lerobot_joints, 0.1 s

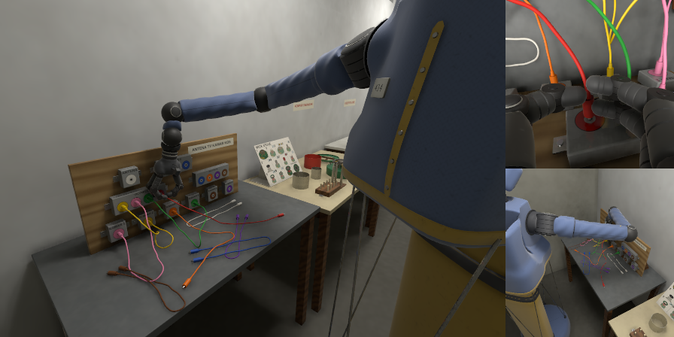R joints 55 67 -63 97 -73 -16 79, 746 -543 163, 21 5 -98, 81 55 20, 2, tips 0 -15 159, 15 5 160, -15 13 160. Torso joints 881. Base. Camera 501 461 610, -13 -94 -31, -99 13 0
{"j1.pos": 54.8, "j2.pos": 66.9, "j3.pos": -63.0, "j4.pos": 96.5, "j5.pos": -72.9, "j6.pos": -16.2, "j7.pos": 79.0, "grip.pos": 1, "thumb_x.pos": 0.0, "thumb_y.pos": -15.3, "thumb_z.pos": 158.6, "index_x.pos": 15.2, "index_y.pos": 5.2, "index_z.pos": 160.0, "middle_x.pos": -15.2, "middle_y.pos": 13.4, "middle_z.pos": 160.3, "t1.pos": 881.3, "forward.pos": 0.0, "left.pos": 0.0, "turn_left.pos": 0.0}

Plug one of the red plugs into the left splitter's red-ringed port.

{"j1.pos": 55.0, "j2.pos": 66.7, "j3.pos": -62.9, "j4.pos": 95.4, "j5.pos": -72.9, "j6.pos": -16.0, "j7.pos": 78.1, "grip.pos": 0, "thumb_x.pos": 0.0, "thumb_y.pos": -11.8, "thumb_z.pos": 156.7, "index_x.pos": 15.2, "index_y.pos": 3.0, "index_z.pos": 158.8, "middle_x.pos": -15.2, "middle_y.pos": 10.5, "middle_z.pos": 159.1, "t1.pos": 881.3, "forward.pos": 0.0, "left.pos": 0.0, "turn_left.pos": 0.0}
